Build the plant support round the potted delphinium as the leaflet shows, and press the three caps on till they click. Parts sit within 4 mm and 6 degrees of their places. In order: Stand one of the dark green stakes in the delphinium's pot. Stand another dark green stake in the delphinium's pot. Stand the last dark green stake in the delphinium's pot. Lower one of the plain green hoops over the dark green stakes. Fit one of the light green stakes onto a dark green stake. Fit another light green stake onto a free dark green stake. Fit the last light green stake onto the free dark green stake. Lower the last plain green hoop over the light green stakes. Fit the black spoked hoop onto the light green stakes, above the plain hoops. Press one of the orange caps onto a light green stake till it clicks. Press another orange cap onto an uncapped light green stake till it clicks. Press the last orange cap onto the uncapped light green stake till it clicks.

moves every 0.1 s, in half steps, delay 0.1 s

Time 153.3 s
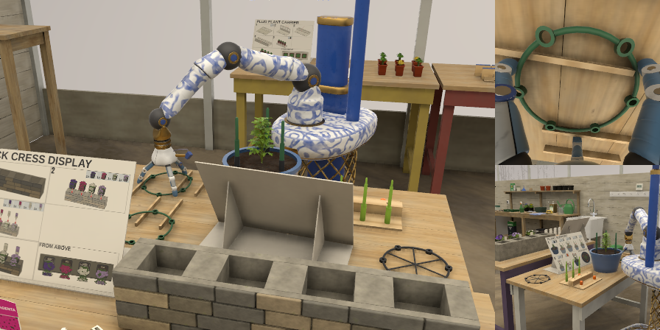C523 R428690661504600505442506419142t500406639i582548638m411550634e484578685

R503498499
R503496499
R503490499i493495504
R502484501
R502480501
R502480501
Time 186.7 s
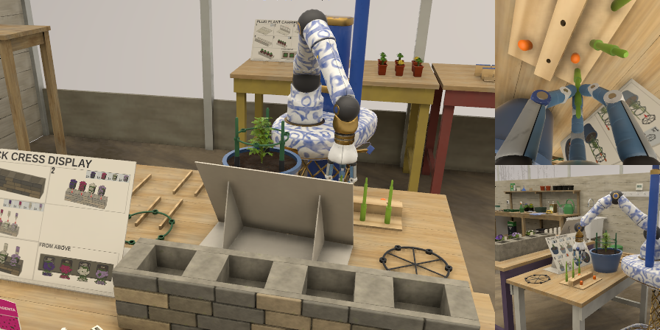C523 R572662597500600500474500403004t500490646i510506646m492505646e552547657

R500456500
R500450500
R494438498500498500500
R486426497500496500500
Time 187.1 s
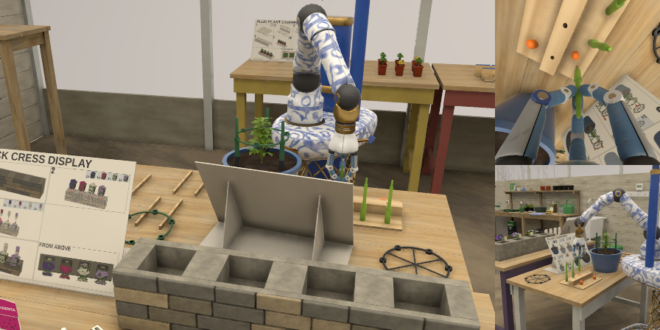C523 R572651596500600500474500403004t500490646i510506646m492505646e552543661

R472414495500490500500
R455408493502486501500
R440410493502484501500
R429414493502482501500
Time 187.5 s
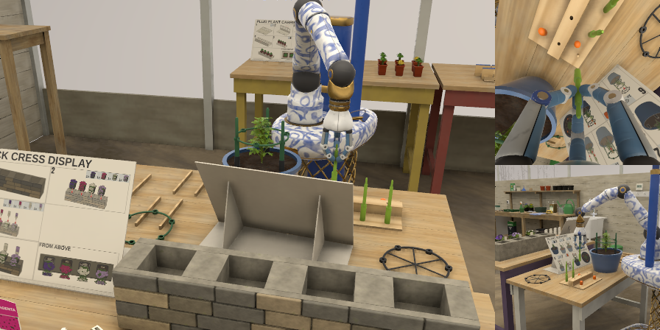C523 R565635595500600500482500402004t500490646i510506646m492505646e550538667

R422420496500482500500
R418424499502482501500
R416428505502482501500
R415430508502482501500
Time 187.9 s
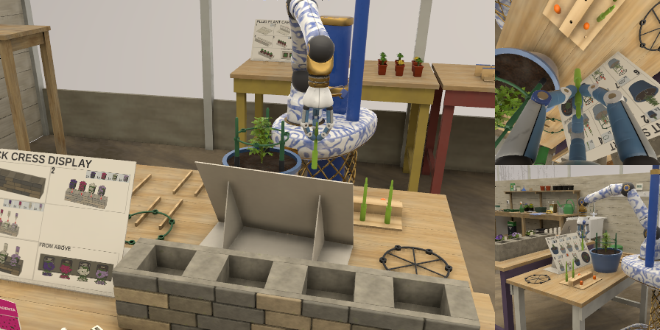C523 R546616595500600500497500400004t500490646i510506646m492505646e543534675

R412434514500480500500
R411436518500480500500
R411436522502480501500
R411438526502482501500
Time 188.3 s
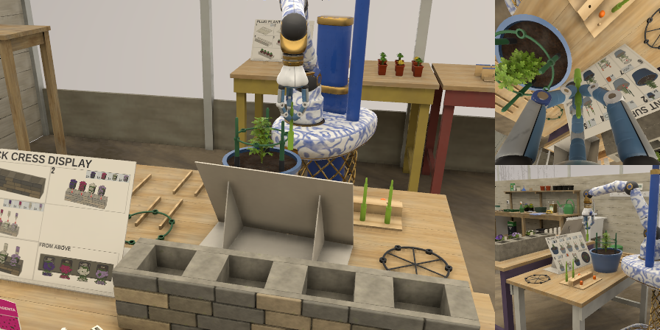C523 R528602599501600500511500401004t500490646i510506646m492505646e538532680

R412440531502482501500
R413442538501480503500
R414444542499480502500
R416448548500480500500
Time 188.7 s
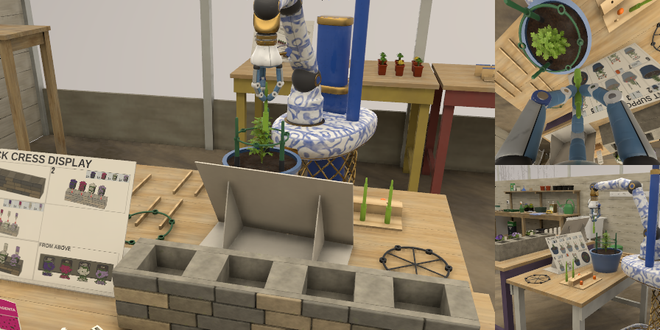C523 R509590607500600500525500403004t500490646i510506646m492505646e534531685

R419454551502480501500
R427462552502480501500
R441476549502482501500i484489489
R453494541502486501500
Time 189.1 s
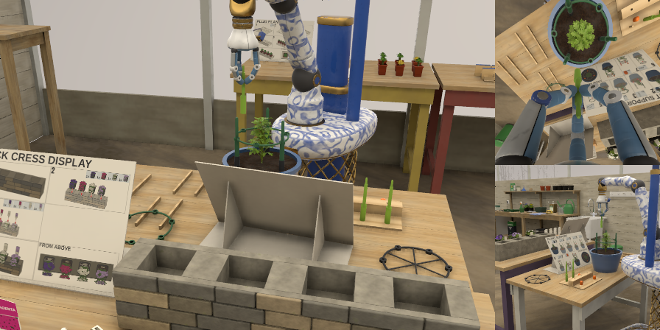C523 R495582616501600500537500407004t500490646i510506646m492505646e531530689

R472512527502492501500
R486520514
R496516505
hold
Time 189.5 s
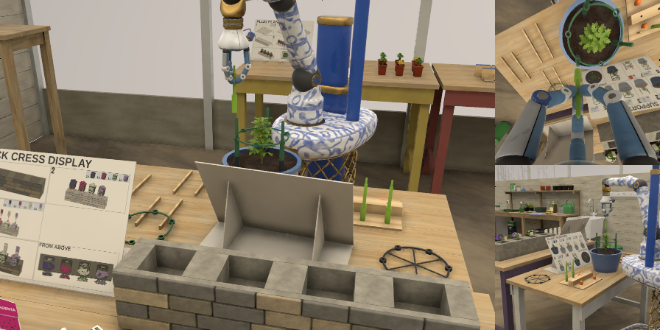C523 R490585621500600501542500409004t500490646i510506646m492505646e530529692

hold
hold
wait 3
R502502505
R507506509
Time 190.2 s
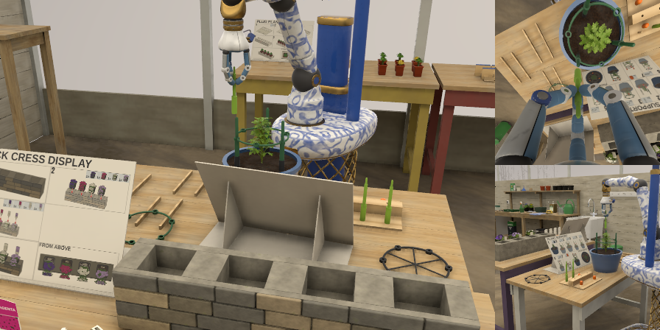C523 R490585622500600501542501409004t500490646i510506646m492505646e530529692

R508512512
R509516510
R504512506
R502508501
